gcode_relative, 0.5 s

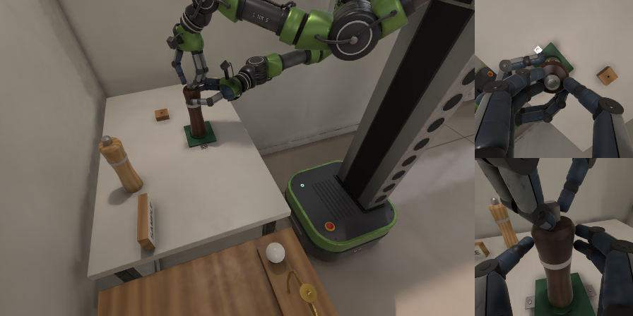R 656 -158 165, 99 -14 -9, -14 -99 0, 54, tips 0 -36 145, 12 35 146, -12 34 146. L 662 -162 213, 18 16 -97, 67 -74 0, 25, tips 0 22 146, 12 -21 147, -12 -21 147. Base. Camera 724 511 564, -20 -66 -73, -95 32 -3

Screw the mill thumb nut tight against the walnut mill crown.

T1 G91 G1 X0.0 Y0.0 Z0.0 A0.1 B0.1 C2.1 S33.8
T1 M100 (thumb) 0.0 7.1 -1.0
T1 M100 (index) 0.0 -5.0 -0.9
T1 M100 (middle) 0.0 -4.6 0.0
T2 G91 G1 X-0.2 Y0.3 Z0.1 A0.0 B0.1 C-3.4 S15.8
T2 M100 (thumb) 0.0 -3.8 0.1
T2 M100 (index) 0.0 3.1 0.1
T2 M100 (middle) 0.0 4.2 0.2
